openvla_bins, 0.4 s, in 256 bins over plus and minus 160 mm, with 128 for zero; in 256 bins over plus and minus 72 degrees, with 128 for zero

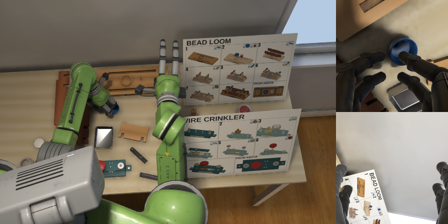R -8 -146 1170, -5 -74 67, 15 -67 -73, 126, tips 18 -74 147, 18 74 147, -18 74 147, -18 -74 147. L -249 -15 1547, 17 45 87, 88 34 -35, 17, tips 18 17 147, 18 -17 146, -18 -17 146, -18 17 147. Base. Camera 1469, 0 -37 -93

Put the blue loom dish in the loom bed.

128 128 128 128 128 128 255 128 128 128 128 128 128 128 128 128 128 128 128 128 132 138 128 128 128 36 128 128 128 128 128 128 128 128 128 128 128 128 128 128 128
